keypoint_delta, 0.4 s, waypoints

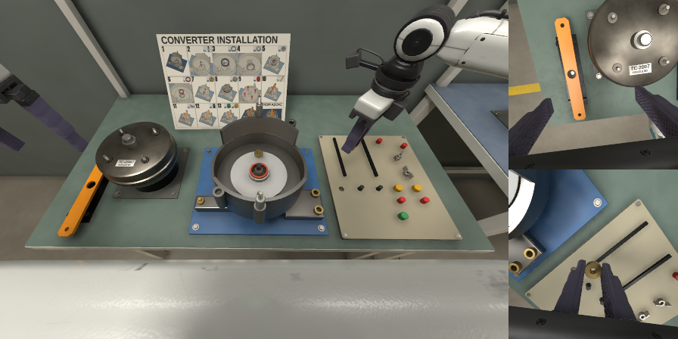R 261 389 330, 1 100 0, 75 -1 66, 25. L -436 303 259, 0 100 0, 100 0 -1, 128. Base. Head 0 57. Camera 517, 0 84 54, 100 0 0

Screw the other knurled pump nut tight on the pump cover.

R370494439508499504491499495 L500500500 B500500500 E501500
